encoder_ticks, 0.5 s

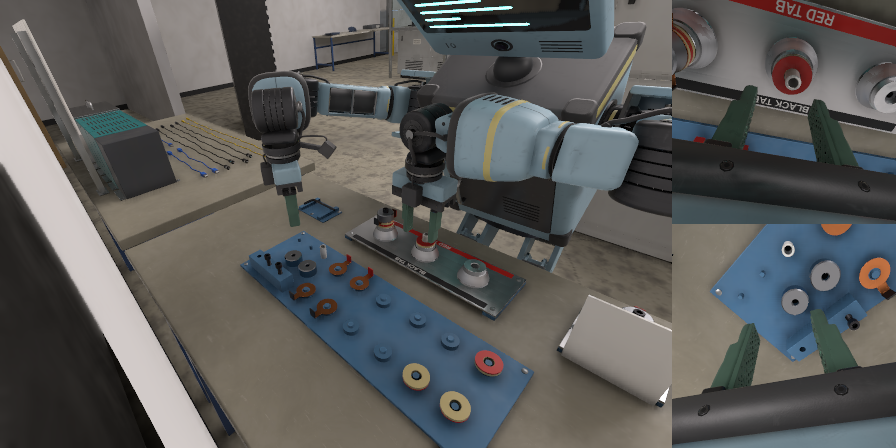R joints 132 37 -91 87 -80 98 -98, 561 -212 1002, -1 -1 -100, 52 86 -1, 48. L joints 132 13 -92 108 103 -87 94, 396 -14 961, 0 0 -100, 1 100 0, 48. Torso joints 373. Base. Camera 882 293 1347, -55 -64 -54, -72 69 -7
3552,2467,1016,3040,1134,3163,933,48,3554,2191,1006,3273,3215,1054,3118,48,373,0,0,2048

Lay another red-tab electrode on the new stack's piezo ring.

3552,2467,1017,3040,1134,3164,932,48,3530,2108,988,2985,3201,1029,2926,48,372,0,0,2048
